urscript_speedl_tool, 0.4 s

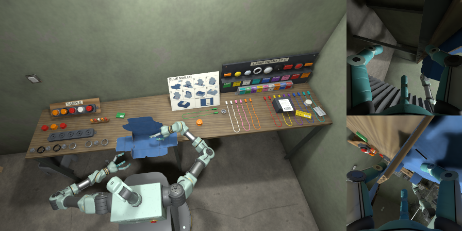R -291 1334 702, -89 45 -1, 8 14 -99, 84, tips 0 -51 147, 42 24 147, -44 26 147. L -549 1466 551, 70 33 63, -21 -75 63, 102, tips 0 59 147, 51 -30 147, -51 -29 147. Base. Camera 2238, -9 83 55, 99 10 0

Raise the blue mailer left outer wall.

speedl(in_tool([0.000, 0.000, 0.000, 0.00, 0.00, 0.00]), a=5) # right
rq_move(53) # right
set_thumb([0.000, 0.000, 0.000]) # right
set_index([0.000, 0.000, 0.000]) # right
set_middle([0.000, 0.000, 0.000]) # right
speedl(in_tool([0.001, 0.064, 0.017, -0.04, -0.01, 0.05]), a=5) # left
rq_move(71) # left
set_thumb([0.000, 0.000, 0.000]) # left
set_index([0.000, 0.000, 0.000]) # left
set_middle([0.000, 0.000, 0.000]) # left
set_base([0.000, 0.000, 0.000])
